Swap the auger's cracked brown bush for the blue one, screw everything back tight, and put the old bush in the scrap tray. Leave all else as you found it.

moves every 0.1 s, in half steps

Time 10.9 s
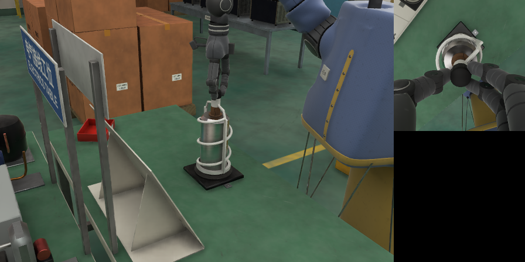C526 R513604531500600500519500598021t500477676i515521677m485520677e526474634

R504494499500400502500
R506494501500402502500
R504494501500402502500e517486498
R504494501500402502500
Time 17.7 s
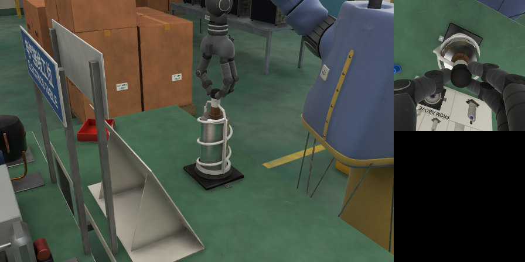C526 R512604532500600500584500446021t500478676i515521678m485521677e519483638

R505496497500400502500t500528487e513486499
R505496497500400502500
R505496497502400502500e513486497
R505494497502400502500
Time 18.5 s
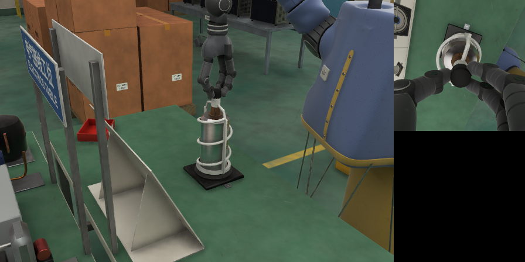C526 R513604531500600500562500579021t500477676i515521677m485520677e524476635

R506494499500400502500e517482498
R506492499500400502500
R506492499500400502500
R506492499500400502500e517484498
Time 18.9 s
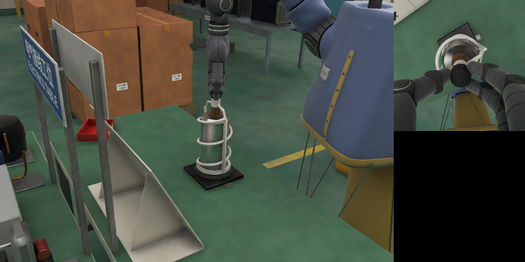C526 R513604531500600500493500600021t500477676i515521677m485520677e527473634

R506490499500400502500e521480497
R506490501500400502500e521482499
R506490501500400502500e518486500
R506488501500400502500e519486498
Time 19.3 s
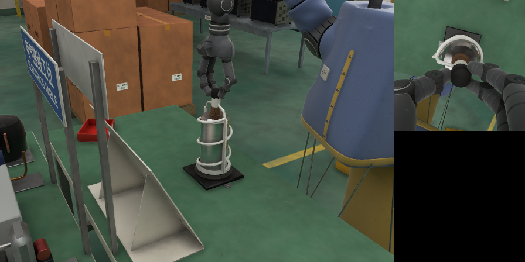C526 R513604531500600500428500569021t500478676i515521678m485520677e532469632

R504488501500402502500e519486498
R504488501500402502500e519484498
R504486501500404500500i500480492m500480492e519486498
R504486501500436500500
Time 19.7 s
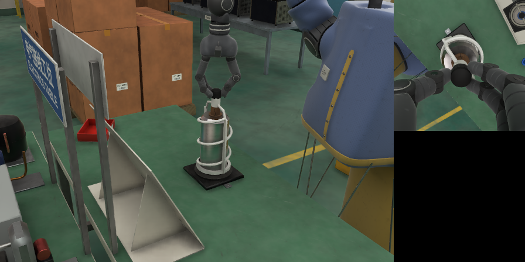C526 R513604531500600500400500507021t500478676i515521678m485521677e536466631

hold
R502486498500496500500t500526487
hold
hold
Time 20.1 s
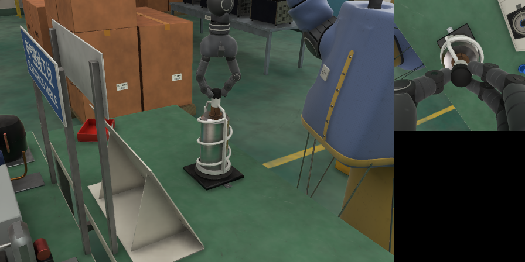C526 R513604531500600500400500501021t500478676i515521678m485521678e536465630

R502492498500504500500t500521491i500484494m500484494
R502496498500508500500t500508497i500494498m500494498
R502496498500512500500t500499500i500501500m500501500
R502496498500520500500t500498500i500502500m500502500
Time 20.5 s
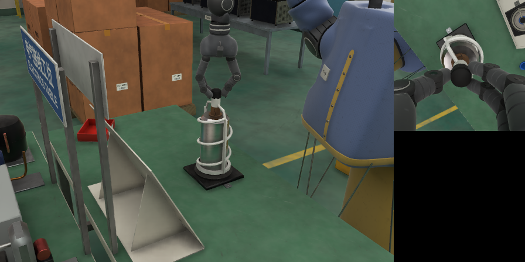C526 R513604531500600500400500508024t500476676i515523678m485523678e536466630

R502496498500550500500t500497500i500503500m500503500
R502498498500582500500t500497500i500504500m500503500e483514511
R502498498498596498500t500494500i500507500m500506500
R503498497498598498500i500505500m500505500e479518510
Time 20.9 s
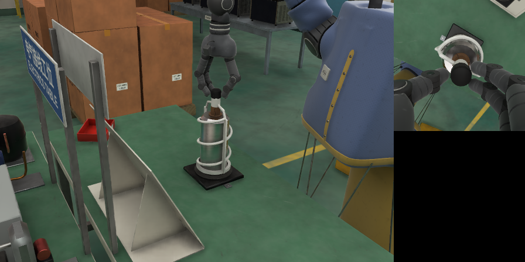C526 R514604531500600499421501561035t500471676i515528678m485527678e533468632

R500500498500600498500
R501498496500600500500e483516504
R501498496500600500500
R500498498500600498500e482518508
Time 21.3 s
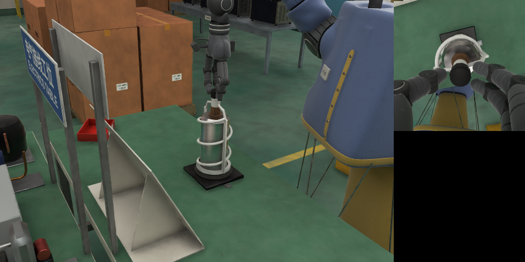C526 R513604531500600500483500599039t500469676i515530678m485530678e529471634

R500498498500600498500
R500498498500600500500e484518509
R502498498500600500500
R502498500500598498500e484516509
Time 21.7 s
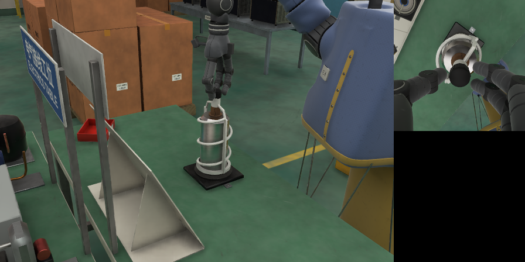C526 R513604531500600500546501589039t500469676i515530678m485530678e526475635

R502498500500600498500
R500498500500600498500
R502498498500600500500e484518507
R502498498500600500500
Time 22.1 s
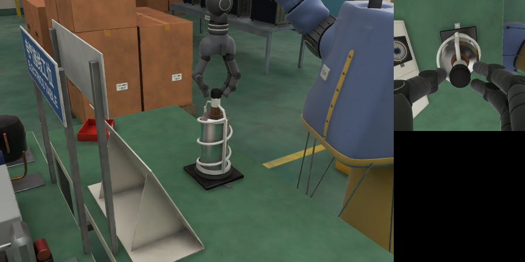C526 R513604531500600500597501526039t500469676i515530678m485530678e522479637

R504498499500600498500e487516505
R502498500500600498500
R502498500500598498500e486516507
R502498498500600500500
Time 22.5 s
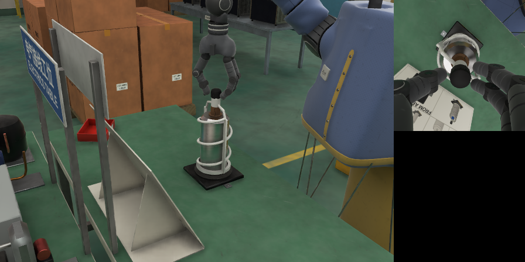C526 R513604532500600500589500455039t500469676i515530678m485530678e520482638

R504496499500600500500e486516507
R504498501500600498500
R504498501500598498500e488518508
R502498498500598498500
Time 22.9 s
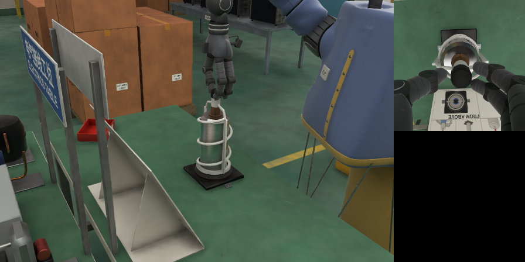C526 R513604532500600500536500407039t500469676i515530678m485530678e517485639

R505498497500596500500e488514506
R505498497500596500500
R504498499500596500500e488514506
R502498498500596498500
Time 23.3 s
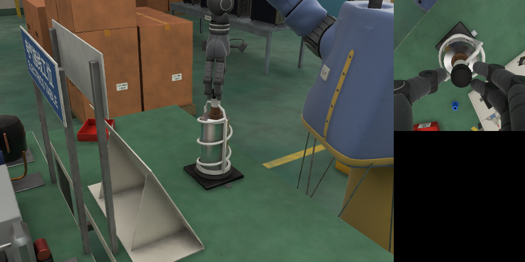C526 R513604532500600500466500406039t500469676i515530678m485530678e515488639

R505498497500594498500e487516505
R505498497500592500500
R503498497500564500500e493510505
R502498498500528500500
